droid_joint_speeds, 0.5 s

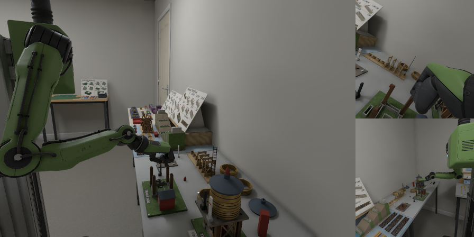R joints -23 28 122 -44 38, 426 -274 139, 34 2 -94, 92 -20 33, 0, tips 21 44 81, 18 46 124, 6 44 74, -10 40 66. Torso joints 830. Base. Camera 117 -920 524, 47 85 -26, 88 -48 3

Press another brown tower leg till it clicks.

[-0.18, -0.40, 0.14, 0.08, -0.47, 1.00, 0.000, 0.000, 0.000, 0.000, 0.000, 0.000, 0.000, 0.000, 0.000, 0.000, 0.000, 0.000, 0.000, 0.000, 0.000, 0.000]
